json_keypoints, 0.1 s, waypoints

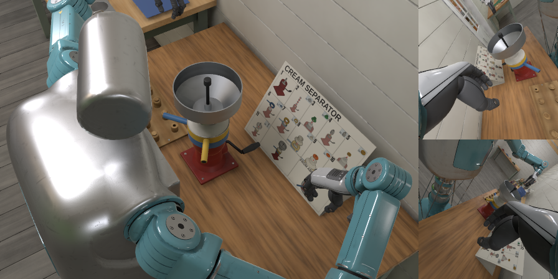R 422 -238 379, 0 -1 -100, -24 97 -1, 30, tips 15 24 124, 21 69 125, 5 70 125. L 418 520 417, 0 -1 -100, -45 89 -1, 35, tips 14 -22 125, 21 -71 125, 4 -72 125. Base. Camera -66 -584 1333, 30 53 -80, 86 -50 -1
{"right": {"points": [421.2, -237.8, 498.8, 427.6, -262.8, 379.0, 415.6, -214.1, 378.7], "thumb": [15.3, 24.3, 124.1], "index": [21.0, 69.4, 125.1], "middle": [4.6, 69.5, 125.4]}, "left": {"points": [417.6, 521.0, 536.5, 405.6, 544.3, 416.2, 430.2, 495.3, 416.8], "thumb": [14.5, -21.8, 124.6], "index": [20.8, -71.5, 125.3], "middle": [4.2, -71.9, 124.9]}, "base": [0.0, 0.0, 0.000]}

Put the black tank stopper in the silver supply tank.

{"right": {"points": [420.9, -237.4, 499.6, 427.4, -262.5, 379.7, 415.3, -213.6, 379.4], "thumb": [15.4, 24.1, 124.1], "index": [21.2, 70.1, 125.1], "middle": [4.7, 69.6, 124.8]}, "left": {"points": [420.5, 537.9, 535.6, 407.4, 562.1, 415.6, 433.5, 514.0, 415.5], "thumb": [14.6, -21.7, 124.6], "index": [20.8, -70.8, 125.3]}, "base": [0.0, -0.3, 0.000]}
